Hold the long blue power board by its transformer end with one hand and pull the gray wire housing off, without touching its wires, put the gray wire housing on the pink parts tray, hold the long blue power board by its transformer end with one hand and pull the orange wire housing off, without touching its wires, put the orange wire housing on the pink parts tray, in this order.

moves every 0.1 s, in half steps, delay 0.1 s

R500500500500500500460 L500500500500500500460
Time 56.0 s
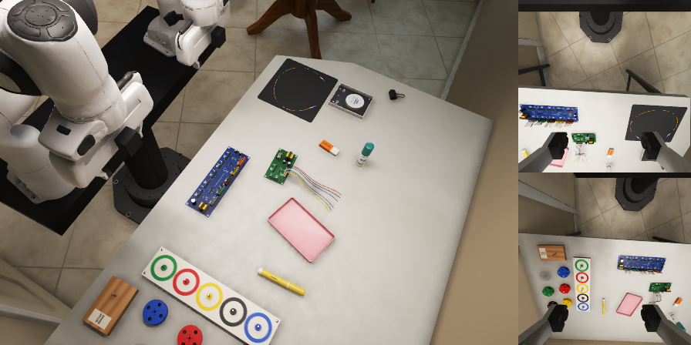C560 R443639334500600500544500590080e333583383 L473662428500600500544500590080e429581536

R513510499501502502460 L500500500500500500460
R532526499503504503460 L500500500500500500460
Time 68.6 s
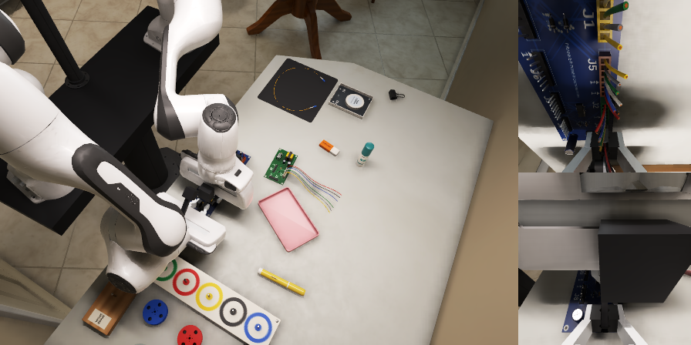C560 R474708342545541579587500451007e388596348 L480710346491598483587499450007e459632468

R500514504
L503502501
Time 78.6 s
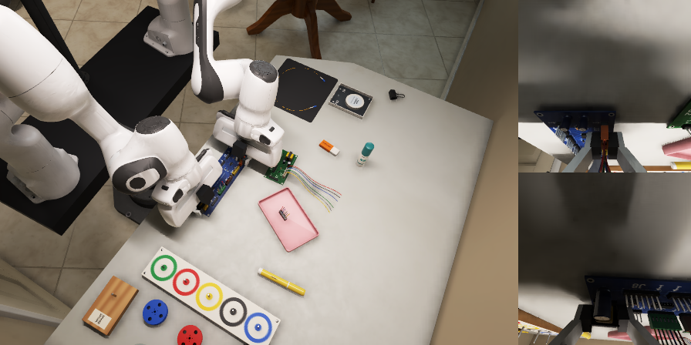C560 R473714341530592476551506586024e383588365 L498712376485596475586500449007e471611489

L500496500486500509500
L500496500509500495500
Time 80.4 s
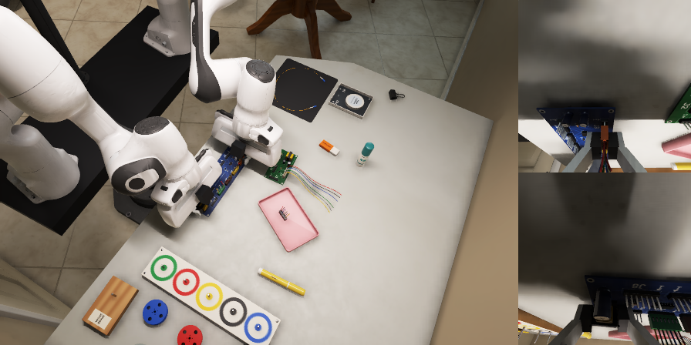C560 R473714340530592477551505586025e383588365 L498711376485596475586500450007e471611490

L499492498509500495500
R497512497 L499492498
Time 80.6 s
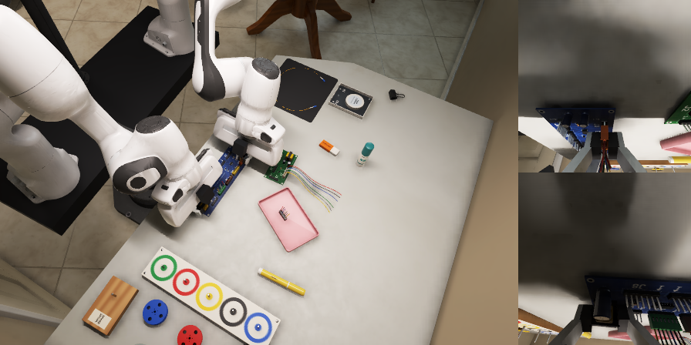C560 R473714341530592476551506586025e383588365 L498711376483594471586500450007e472611490

L501500502502500499500
hold
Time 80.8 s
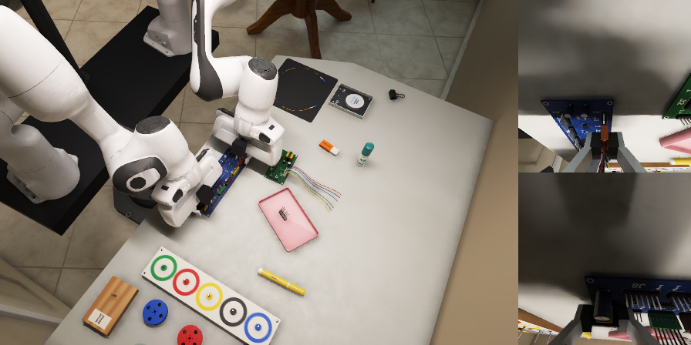C560 R473714341530592476551506586024e383588365 L498710376484595473586500449007e471610490

R497512499
hold
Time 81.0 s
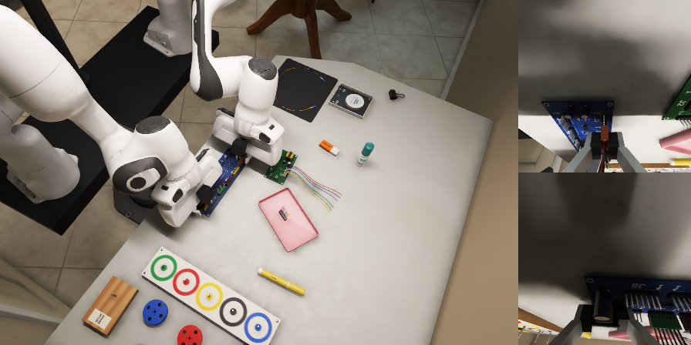C560 R473714341530592476551506586024e383588365 L498710376484595473586500449007e471610490

hold
L498502501
hold
L500502500
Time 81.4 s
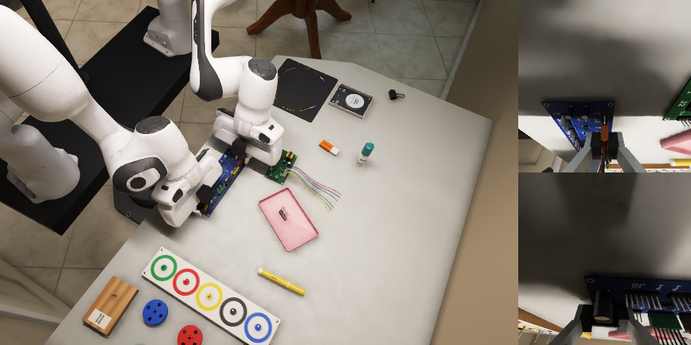C560 R473714341530592476551506586024e383588365 L498710376484595473586500449007e471610490

hold
hold
R497508499499500503510 L517496494
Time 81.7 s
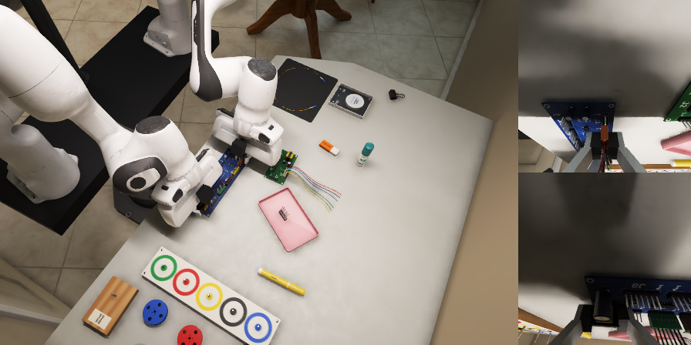C560 R473714341530592476551506586024e383588365 L498710376484595473586500449007e471610490

R500504500500500500509 L533492485500496500500
R500500500 L548490480500482500500
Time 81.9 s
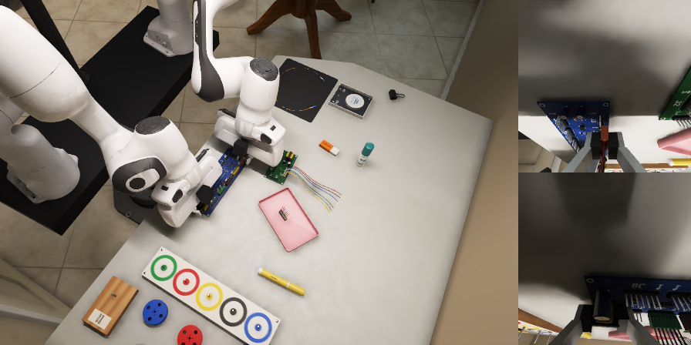C560 R473714341530593477551505586024e383588365 L500710375485595473586500450007e471611489

R500498500 L553486476500470500500
R500498500 L556486472500466500500
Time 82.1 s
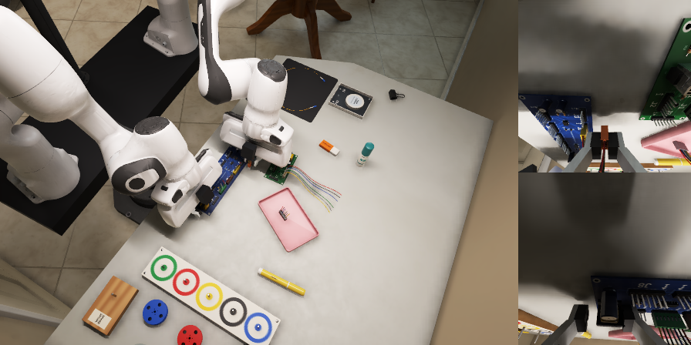C560 R473714341530592477551505586034e383588365 L506708373487595472591500458007e472613488

R500496500 L557486470499466498500
R500490500 L550488464499466498500
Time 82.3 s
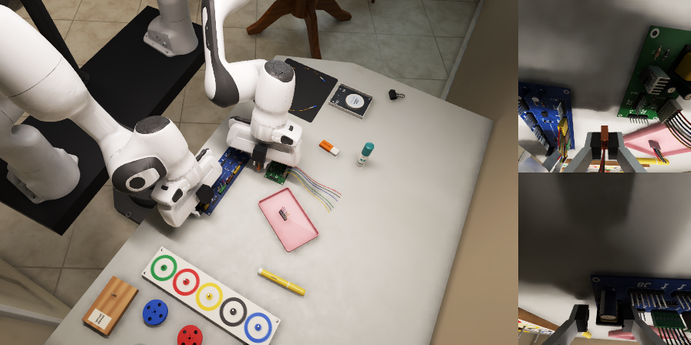C560 R473713341530592476551506586033e383588365 L512707370490595471595501470007e472615486

R500482500 L542490454499464498500
R499468498 L533496447499464498500
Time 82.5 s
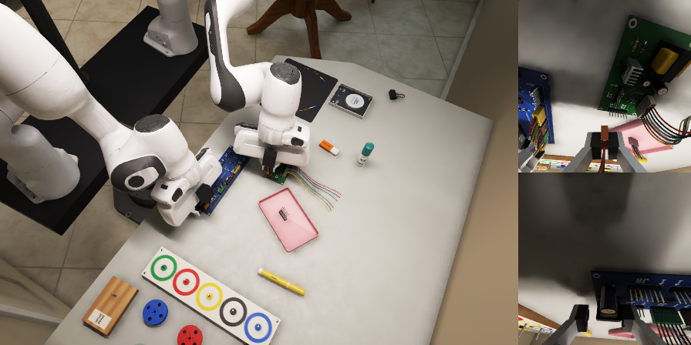C560 R473712341530592476551506586033e382588365 L517706365494595470599501483007e472619483

R493456494 L525500441499466498500
R480448482 L519504439499466498500
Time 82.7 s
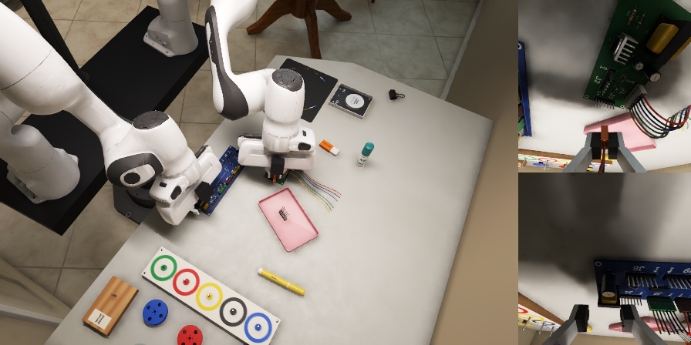C560 R473708340530592476551506586033e379587366 L521705359498595470600501497007e472624479

R466448468 L515510439499466498500
R458450458 L511526451499470498500
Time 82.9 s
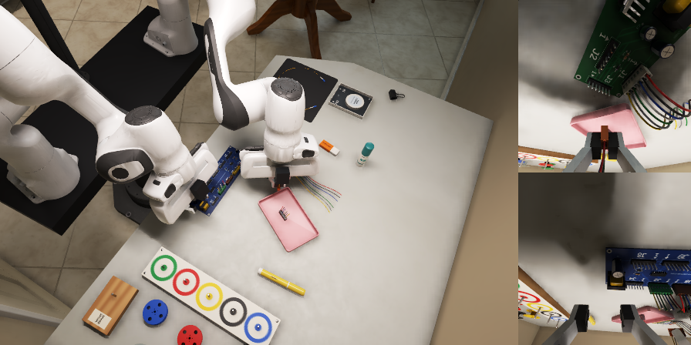C560 R470702337530592476551506586033e374585368 L523706353502595470599501511007e470632474

R456454457 L508540465499474496500
R462464461 L505540481499484498500
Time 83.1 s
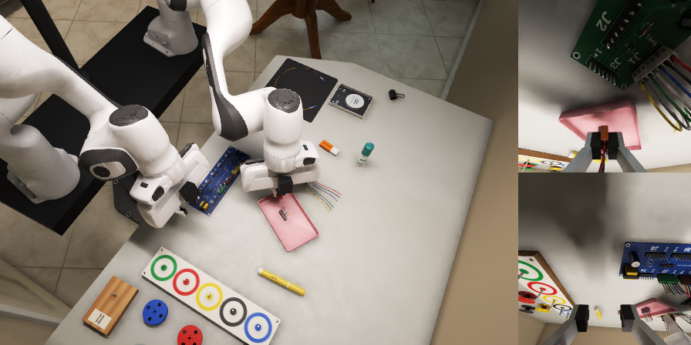C560 R465697333530592476551506586033e367583370 L524709348506595471598501522007e469641470

R470474473 L501528491
R486486486 L503514497
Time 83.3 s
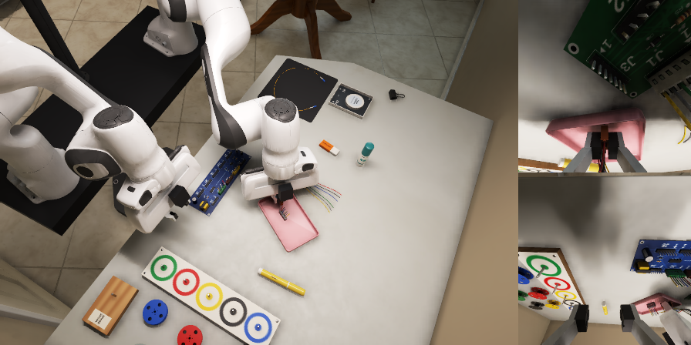C560 R461693329530592476551506586033e361582372 L525713346508595471596500527007e468647468

R496496495
hold
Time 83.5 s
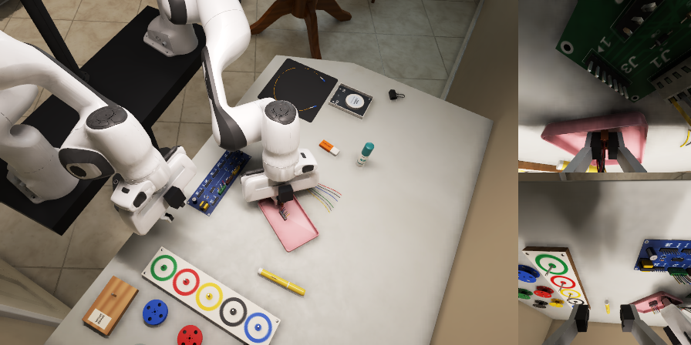C560 R460692328530592476551506586033e358581372 L525714346508595470596500526007e468649467

hold
L498502501500500500524
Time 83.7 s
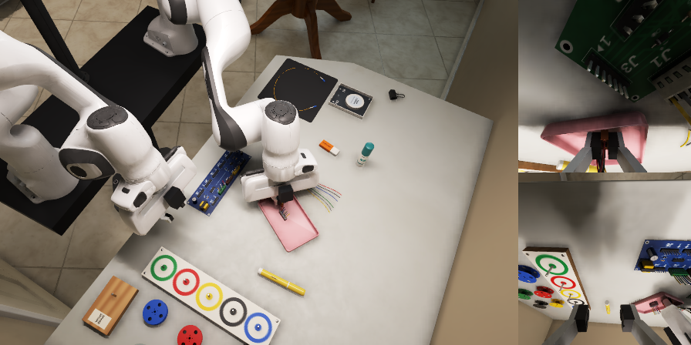C560 R460692328530592476551506586033e358581372 L525714346508595470596500526007e468649467

hold
hold
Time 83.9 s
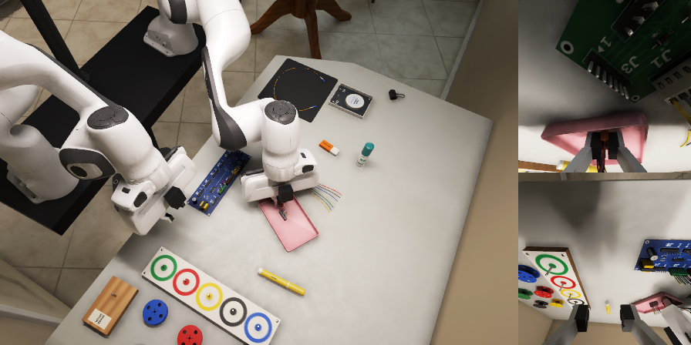C560 R460692328530592476551506586033e358581372 L525714346508595470596500526007e468648467

hold
hold
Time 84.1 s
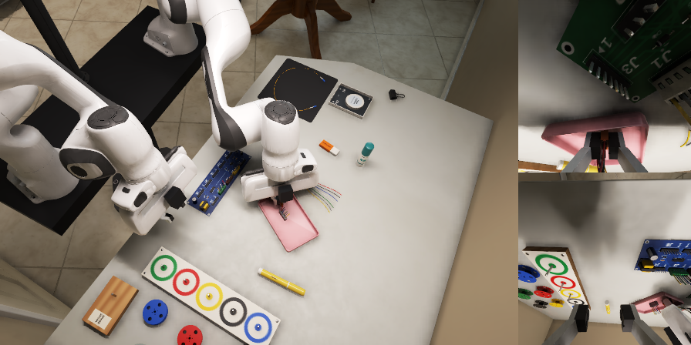C560 R460692328530592476551506586033e358581372 L525714346508595470596500526019e468648467

hold
L500496500
L500476500
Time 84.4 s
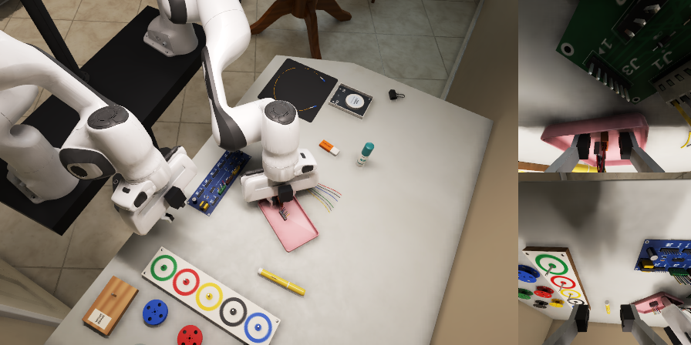C560 R460692328530592476551506586033e358581372 L525714346508595470596500526031e468648467

L500448500
L500422504
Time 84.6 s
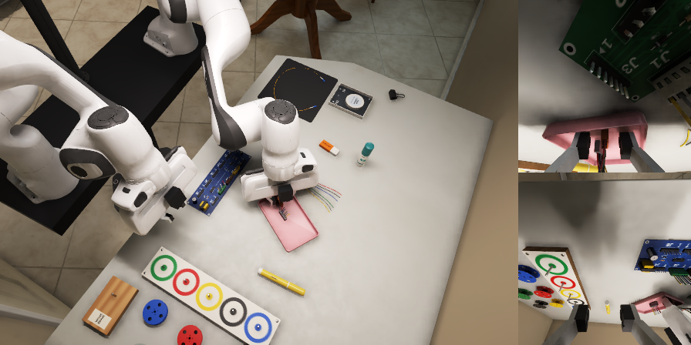C560 R460692328530592476551506586033e358581372 L525712346508595471596500526031e468647467

L494412513
L488416524
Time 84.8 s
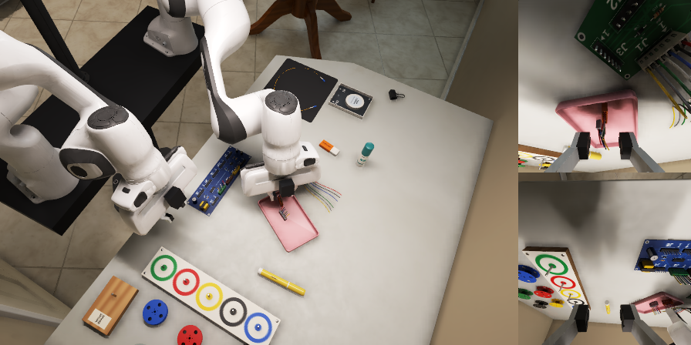C560 R460692328530592476551506586033e358581372 L525704346508595470596500526031e468642469

L484428532
L490460523
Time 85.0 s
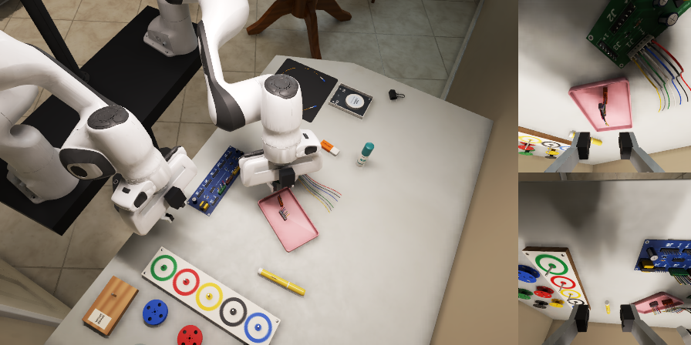C560 R460692328530592476551506586033e358581372 L523694349508595470596500526031e467633471

L497488510
hold
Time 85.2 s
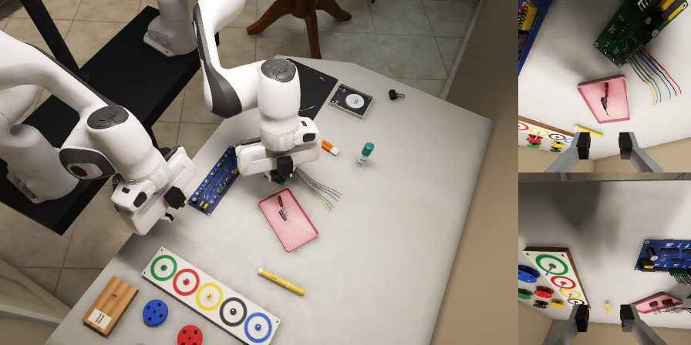C560 R460692328530592476551506586033e358581372 L522689352509595470596500526031e466627474

L502500499
hold
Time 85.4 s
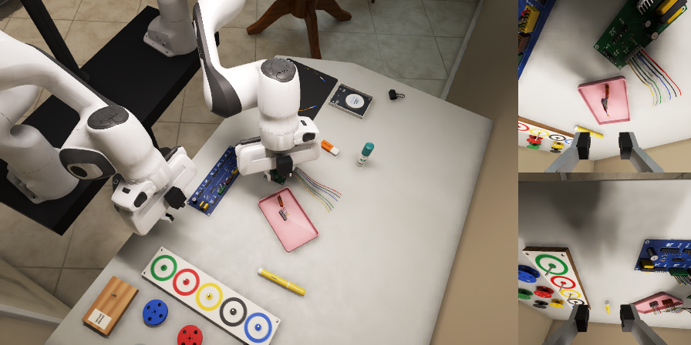C560 R460692328530592476551506586033e358581372 L522689352508595470596500526031e466627474

L500502500
hold
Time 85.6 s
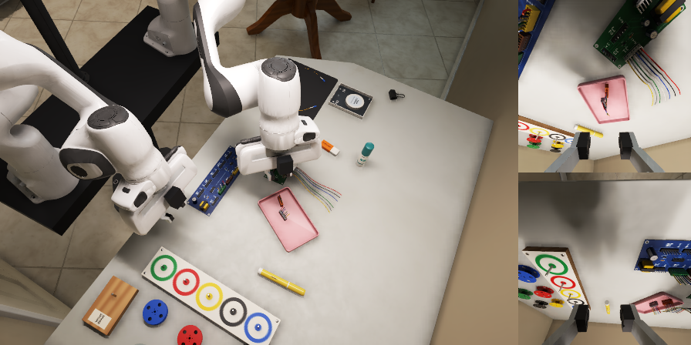C560 R460692328530592476551506586033e358581372 L522689352508595470596500526031e466627474

hold
hold
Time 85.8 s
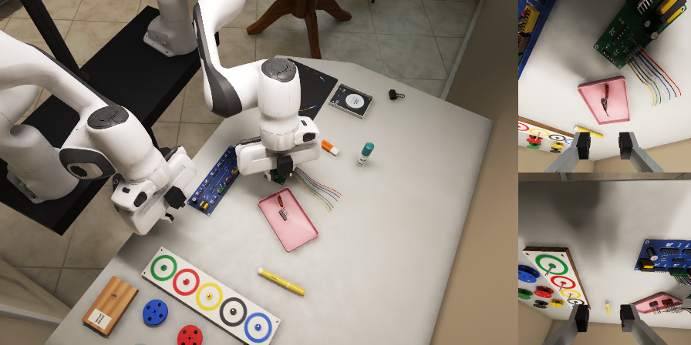C560 R460692328530592476551506586033e358581372 L522689352508595470596500526031e466627474

hold
hold
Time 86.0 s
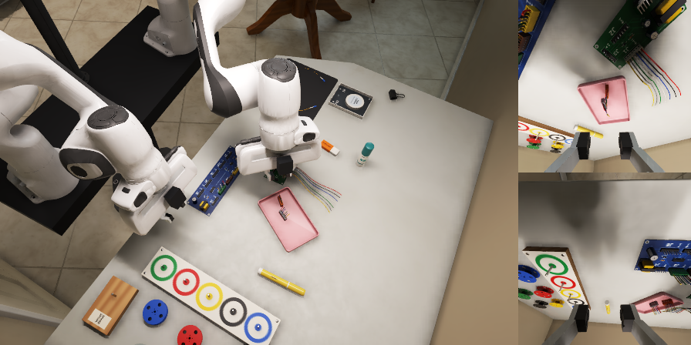C560 R460692328530592476551506586033e358581372 L522689352508595470596500526031e466627474

hold
hold
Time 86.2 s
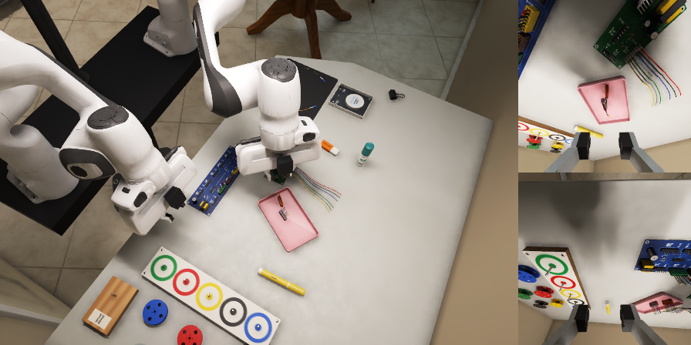C560 R460692328530592476551506586033e358581372 L522689352508595470596500526031e466627474

hold
hold
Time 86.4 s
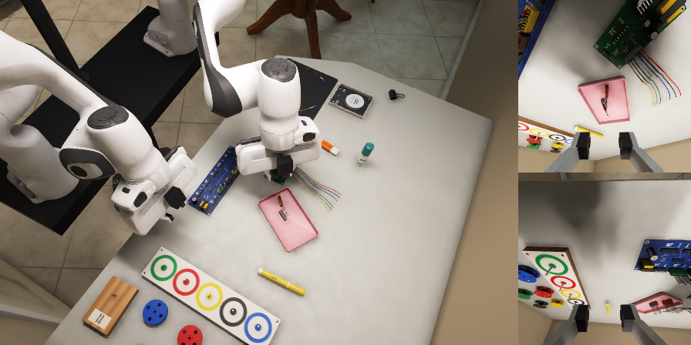C560 R460692328530592476551506586033e358581372 L522689352508595470596500526031e466627474

done
